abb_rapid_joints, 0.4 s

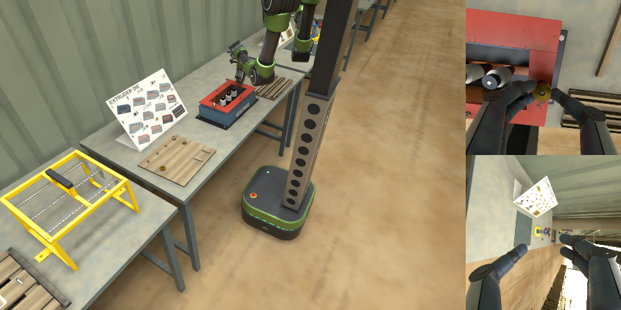R joints 68 -5 135 0 -100 0, 262 -665 1245, 35 -87 -34, 13 -32 94, 50, tips 0 -34 145, 12 33 147, -12 33 146. L joints -41 10 86 31 -72 125, 413 -139 982, 0 3 -100, -4 -100 -3, 21, tips 0 20 145, 12 -18 146, -12 -18 146. Torso joints 833. Base. Camera -313 1323 1846, 34 -64 -68, -88 -48 1
T_ROB_R: MoveAbsJ [67.8,-4.9,134.9,-0.1,-100.1,0.1], vmax, fine, tool0;
T_ROB_R: g_MoveTo 50.2;
T_ROB_R: Set_thumb [0.0,-34.0,145.0];
T_ROB_R: Set_index [11.5,33.2,146.7];
T_ROB_R: Set_middle [-11.5,33.4,146.5];
T_ROB_L: MoveAbsJ [-41.2,9.8,85.8,30.8,-71.8,125.5], vmax, fine, tool0;
T_ROB_L: g_MoveTo 20.7;
T_ROB_L: Set_thumb [0.0,19.6,144.9];
T_ROB_L: Set_index [11.5,-18.3,146.2];
T_ROB_L: Set_middle [-11.5,-18.1,146.4];
Set_torso [833.2];
Set_base [0.0,0.0,0.0];

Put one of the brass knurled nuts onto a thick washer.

T_ROB_R: MoveAbsJ [67.8,-4.9,134.9,-0.1,-100.0,0.1], vmax, fine, tool0;
T_ROB_R: g_MoveTo 50.7;
T_ROB_R: Set_thumb [0.0,-34.2,145.0];
T_ROB_R: Set_index [11.5,33.1,146.8];
T_ROB_R: Set_middle [-11.5,33.1,146.6];
T_ROB_L: MoveAbsJ [-41.2,9.9,85.1,31.0,-71.2,125.1], vmax, fine, tool0;
T_ROB_L: g_MoveTo 16.0;
T_ROB_L: Set_thumb [0.0,18.6,144.4];
T_ROB_L: Set_index [11.5,-17.9,145.7];
T_ROB_L: Set_middle [-11.5,-17.1,145.9];
